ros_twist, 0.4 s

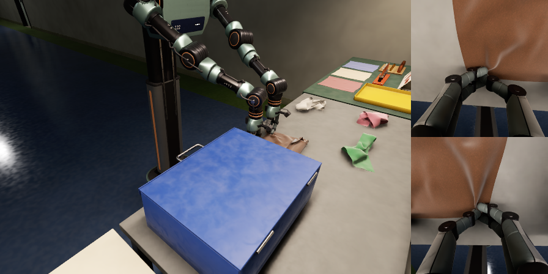R 608 -79 838, 4 5 -100, 1 -100 -5, 0, tips 0 -6 146, 12 4 147, -12 5 146. L 601 88 836, 1 5 -100, 1 -100 -5, 0, tips 0 8 142, 12 6 144, -12 5 143. Base. Camera 1047 -910 1458, -56 63 -54, 75 66 0

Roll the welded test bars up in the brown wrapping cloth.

right_twist: {linear: {x: 0.002, y: -0.001, z: 0.017}, angular: {x: 0.10, y: 0.03, z: 0.00}}
right_gripper: {position: 0.000}
right_thumb: {thumb_x: 0.000, thumb_y: 0.000, thumb_z: 0.000}
right_index: {index_x: 0.000, index_y: 0.000, index_z: 0.000}
right_middle: {middle_x: 0.000, middle_y: 0.000, middle_z: 0.000}
left_twist: {linear: {x: 0.005, y: 0.000, z: 0.017}, angular: {x: -0.14, y: 0.01, z: 0.00}}
left_gripper: {position: 0.000}
left_thumb: {thumb_x: 0.000, thumb_y: 0.000, thumb_z: 0.000}
left_index: {index_x: 0.000, index_y: 0.000, index_z: 0.000}
left_middle: {middle_x: 0.000, middle_y: 0.003, middle_z: -0.001}
cmd_vel: {linear: {x: 0.000, y: 0.000}, angular: {z: 0.000}}
